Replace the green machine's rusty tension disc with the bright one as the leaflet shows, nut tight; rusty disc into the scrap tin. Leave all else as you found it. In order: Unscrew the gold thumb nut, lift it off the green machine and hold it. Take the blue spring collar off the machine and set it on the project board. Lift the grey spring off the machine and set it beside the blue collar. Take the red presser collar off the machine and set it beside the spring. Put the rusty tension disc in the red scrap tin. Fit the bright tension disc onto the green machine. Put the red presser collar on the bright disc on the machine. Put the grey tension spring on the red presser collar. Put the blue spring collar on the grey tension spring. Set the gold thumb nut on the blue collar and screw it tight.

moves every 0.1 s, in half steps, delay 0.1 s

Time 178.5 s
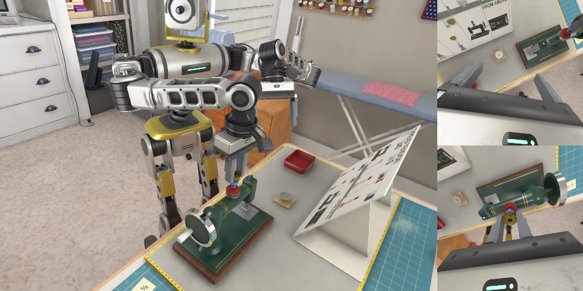C534 R515609376500600500437500422027e450569404 L547600426511587453403500477110e586584498

R503498499500382500500
R503498499501382498500
R503498499501382498500
R502498501501382498500
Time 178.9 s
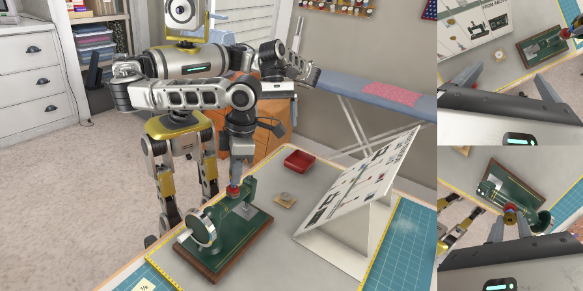C534 R515609376500600500521500402027e450569404 L547600426511587453403500477110e586584498

R502498501500382500500
R502498501500382500500
R502498501501382498500
R502496501501382498500
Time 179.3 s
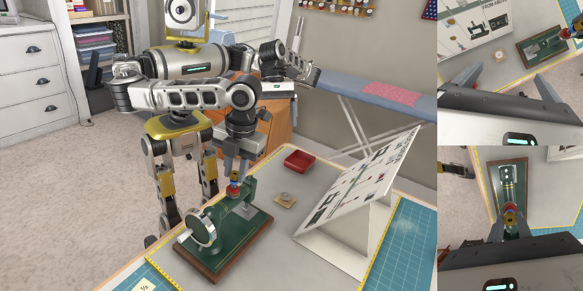C534 R515609376500600500590500456027e450570404 L547600426511587453403500477110e586584498

R502496501500382500500
R500496500500382500500
R500496500501390498500
R500496500500432500500
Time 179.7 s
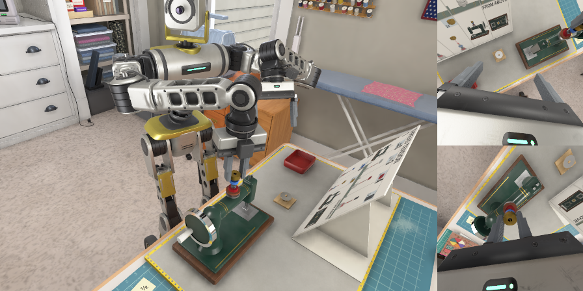C534 R515609376500600500590500543027e450570404 L547600426511587453403500477110e586584498

R500496500500476500500
hold
hold
R500498500500502500510
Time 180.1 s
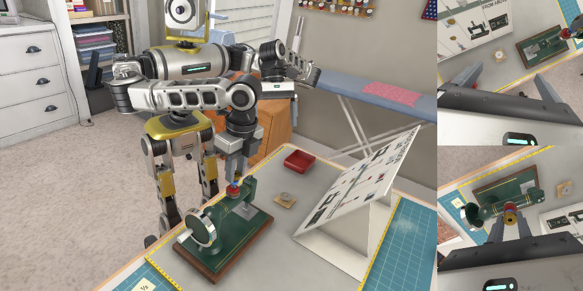C534 R515609376500600500573500568027e450570404 L547600426511587453403500477110e586584498

R500500500500510500509
R500500500500550500500
R500502500500594500500
R500502500500614500500
